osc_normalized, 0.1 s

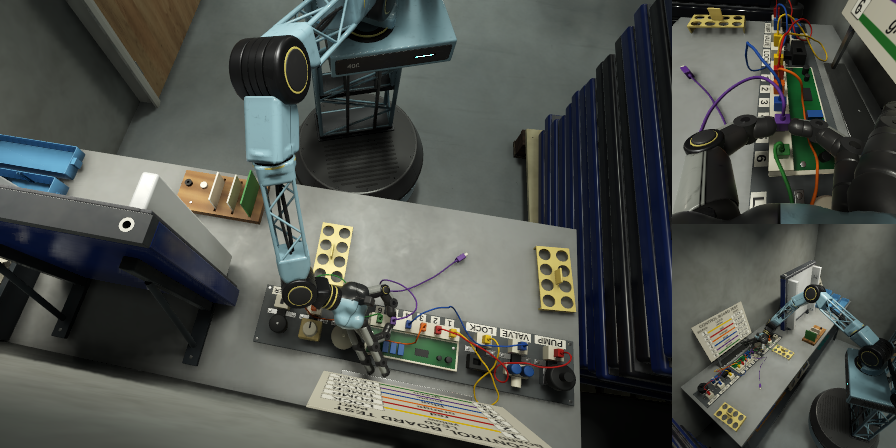R 866 -72 77, 35 77 -52, 91 -41 2, 13, tips 0 -21 157, 30 125 157, 0 15 159, -30 126 155. Base. Camera 993 -209 1140, -36 3 -93, 15 99 -3

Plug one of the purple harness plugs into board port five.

[-0.003, 0.004, -0.015, -0.008, 0.001, 0.000, 1.00, 0.000, 0.000, 0.000, 0.000, 0.000, 0.000, 0.000, 0.000, 0.000, 0.000, 0.000, 0.000, 0.000, 0.000, 0.000]
